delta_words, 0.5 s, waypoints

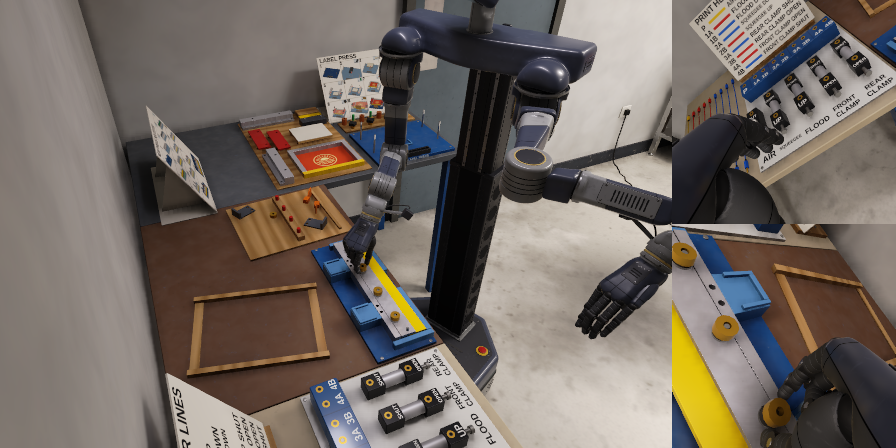R 68 951 1065, 1 100 0, -60 0 -80, 17, tips 15 24 125, 15 69 125, 7 44 66, -10 42 57, -22 42 53. L 530 740 677, 0 100 0, 91 0 42, 96, tips 15 12 123, 21 -106 124, 4 -106 125, -13 -107 122, -28 -104 102. Base. Camera 1014, -1 60 80, 100 1 0

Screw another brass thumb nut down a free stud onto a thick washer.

R left 3 near 25 tipleft 1 open 1t500500500i500500500m500500505r500497507l501498506 L tipaway 0 B500500500
